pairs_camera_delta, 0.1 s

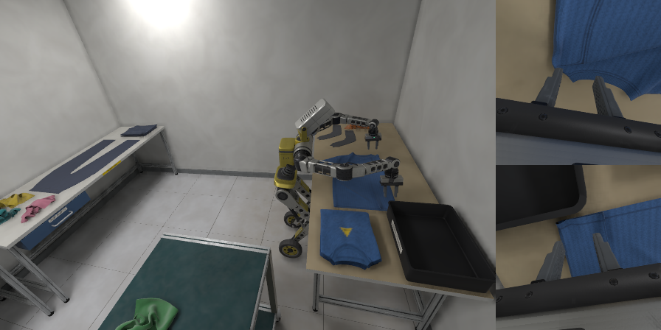R 856 180 1391, 16 93 34, -95 5 32, 43. L 1006 -140 1869, 23 83 51, -94 5 34, 46. Base. Camera 1913, -13 -83 -54

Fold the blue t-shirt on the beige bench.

R: position x=-29 y=-3 z=+5 rotation rx=+2.7 ry=-0.4 rz=-0.1 grip=+9 | L: position x=-51 y=+4 z=-5 rotation rx=+0.1 ry=-0.7 rz=+1.1 grip=+1 | base forward=+0 left=+0 turn_left=+0.0
